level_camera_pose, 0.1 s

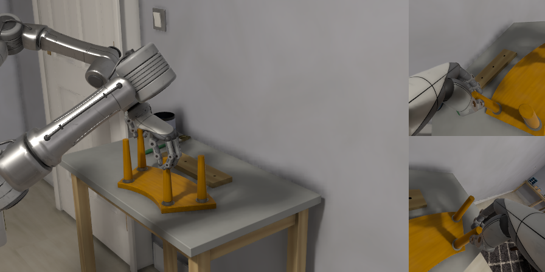R -122 600 1469, 0 100 1, 91 0 -41, 12, tips 17 40 134, 26 68 135, 6 68 135, -11 63 132. L -221 600 1719, -1 100 0, -91 -1 -42, 12, tips 17 -39 134, 25 -66 135, 6 -68 135, -11 -62 131. Base. Camera 745, -1 34 94, 100 2 0
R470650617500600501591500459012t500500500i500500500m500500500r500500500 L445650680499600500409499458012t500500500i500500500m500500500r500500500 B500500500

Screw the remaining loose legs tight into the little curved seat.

R470650618500600500582500443000t500502499i499499499m500500499 L445650680500600500403500476000t500497498i500501500
